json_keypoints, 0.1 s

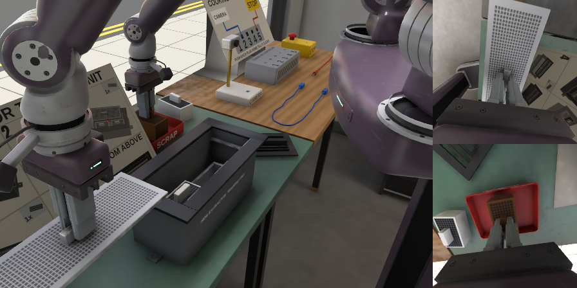R 583 -230 83, -1 0 -100, 38 92 -1, 12. L 491 325 210, 1 0 -100, 93 -37 1, 11. Base. Camera 280 647 549, 11 -84 -52, -99 -15 4
{"right": {"points": [585.2, -229.9, 202.5, 577.4, -244.8, 82.7, 589.5, -215.7, 82.4]}, "left": {"points": [490.0, 324.8, 329.7, 505.7, 319.2, 209.8, 476.4, 330.8, 209.6]}, "base": [0.0, 0.0, 0.000]}

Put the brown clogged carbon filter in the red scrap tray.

{"right": {"points": [583.9, -230.0, 189.4, 579.0, -239.5, 69.4, 586.6, -221.0, 69.3]}, "left": {"points": [489.6, 324.7, 330.3, 500.0, 321.2, 210.4, 481.4, 328.6, 210.3]}}
